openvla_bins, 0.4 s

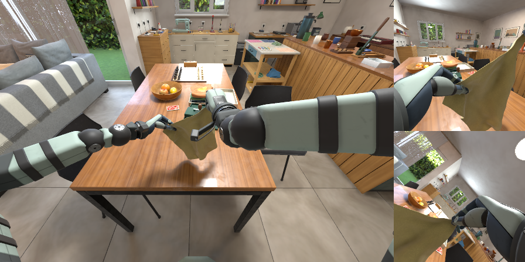R 37 -85 472, -11 5 99, -13 -99 4, 0, tips 10 35 105, 15 40 105, 3 41 106, -11 39 102. L -94 -13 576, 82 34 45, -3 82 -56, 0, tips 13 -34 106, 18 -43 106, 5 -40 106, -11 -38 103. Base. Head 0 42. Camera 1340, 0 -74 -67

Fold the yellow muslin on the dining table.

126 131 133 123 129 127 0 128 128 128 128 128 128 128 128 128 128 128 128 106 118 114 152 100 153 0 128 128 128 128 128 128 128 128 128 128 128 128 128 128 128 128 128
